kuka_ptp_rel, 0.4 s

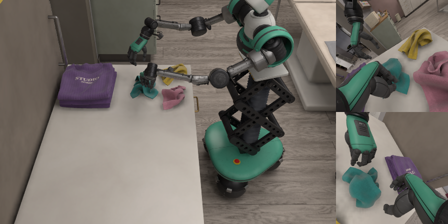R joints 60 19 -31 72 45 -76 -9, 659 -131 928, 0 -1 -100, 85 53 0, 50, tips 15 14 124, 20 79 125, 4 79 126, -13 80 122, -28 82 109. L joints 67 7 -32 45 70 -84 -69, 617 41 878, -1 -7 -100, -5 100 -7, 0, tips 13 -40 123, 22 -52 126, 3 -54 126, -13 -55 122, -28 -57 110. Torso joints 249. Base. Camera 810 1646 2139, -13 -73 -67, -99 17 1

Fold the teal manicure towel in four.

R: GRIP(49.6)
L: PTP_REL {A1 0.13, A2 -0.39, A3 -0.35, A4 -0.48, A5 -0.30, A6 0.12, A7 -0.47}
L: GRIP(48.7)
L: SET_thumb({thumb_x 0.7, thumb_y 14.4, thumb_z 0.3})
L: SET_index({index_x -0.9, index_y -13.7, index_z -0.5})
L: SET_middle({middle_x 1.2, middle_y -16.6, middle_z -1.0})
L: SET_ring({ring_x 0.9, ring_y -13.6, ring_z -0.9})
L: SET_little({little_x 1.2, little_y -14.2, little_z -1.2})
